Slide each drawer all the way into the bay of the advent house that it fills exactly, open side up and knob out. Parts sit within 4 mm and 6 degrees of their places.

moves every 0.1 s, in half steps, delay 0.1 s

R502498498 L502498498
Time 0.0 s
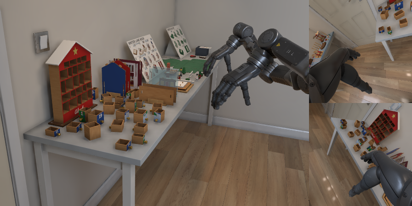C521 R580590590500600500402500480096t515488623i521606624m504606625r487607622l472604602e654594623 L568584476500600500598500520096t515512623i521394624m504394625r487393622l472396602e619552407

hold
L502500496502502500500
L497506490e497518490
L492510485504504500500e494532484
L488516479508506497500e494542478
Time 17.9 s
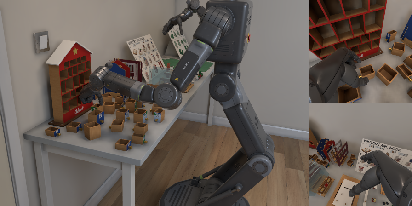C521 R532562730483587453406500534096t515488623i521606624m504606625r487607622l472604602e618565713 L435626580518588544593500462033t515487625i515420625m506457575r490459566l478461560e518595517

L500510498t500495500i500505500
L500522496
L500530496t500495500i500505500
L500528498t500496500i500504500
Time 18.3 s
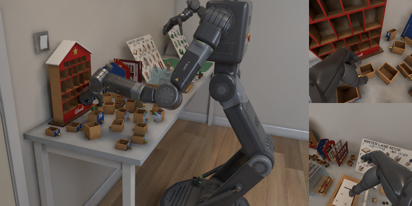C521 R532562730483587453406500534096t515488623i521606624m504606625r487607622l472604602e618565713 L435630579518588544592500462026t515482625i515425625m506457575r490459566l478461560e519595517

L500522498t500496500i500504500
L500514498t500496500i500504500m500499500
Lt500495500i500504500
Lt500495500i500504500
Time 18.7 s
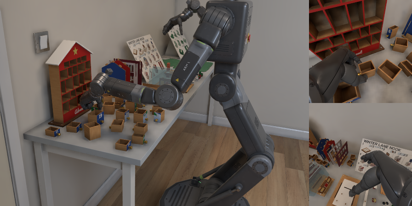C521 R532562730483587453406500534096t515488623i521606624m504606625r487607622l472604602e618565713 L435634579518588544592500462020t515478625i515429625m506456574r490459566l478461560e520596518

Lt500496499i500503500
Lt500489497i501510498m500500498r500500498l501499498
L498500498t501482495i502517495m500500497r500500497
L498494498t501481495i502520494m500500497r500500497l501499497
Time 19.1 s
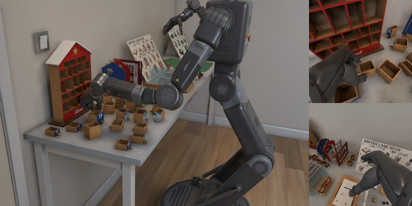C521 R532562730483587453406500534096t515488623i521606624m504606625r487607622l472604602e618565713 L435634579518588544592500462018t515475624i515430625m506456573r490459565l479461558e519596518

L500466498t502480495i503521494m500500497r500500497
L500434498500496500500i503520495m500500497r500500497l500500498
L504408498500474500500m500500497r500500497l500500498
L510398502502450498500m500500497r500500497l500500498e521516511
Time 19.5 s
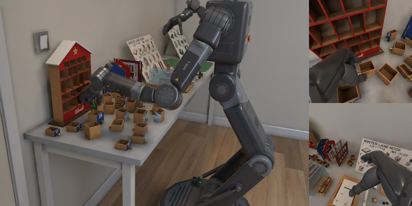C521 R532562730483587453406500534096t515488623i521606624m504606625r487607622l472604602e618565713 L435622579515588545595500468018t515476624i516430625m507456569r490459561l479460555e519595516

L516410507504432498500
L518428509506422500500m500500497r500499497l500499498
L517444511506418500500
L515454513504418500500m500500497r500499498l500499498e520520579
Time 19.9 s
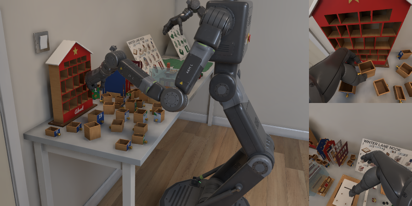C521 R532562730483587453406500534096t515488623i521606624m504606625r487607622l472604602e618565713 L437606581490587549598500519018t515476624i516430625m507456565r490459558l478459553e526601526

L511462517504418500500e491502558
L505466520504418500500m500499498r499499498l500499499e462484536
L495474522502418502500e436470535
L483478525502422502500e431462555
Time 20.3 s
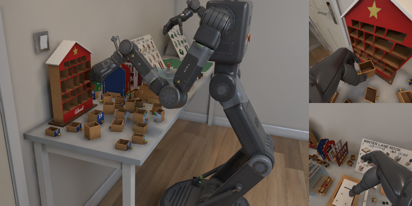C521 R532562730483587453406500534096t515488623i521606624m504606625r487607622l472604602e618565713 L438600584467585540577499564018t515476624i515430625m507455563r490458556l478458551e524601534

L465486524502438502500e443464569
L457490524502460502500e461468564
L469496515500482500500
L488498503
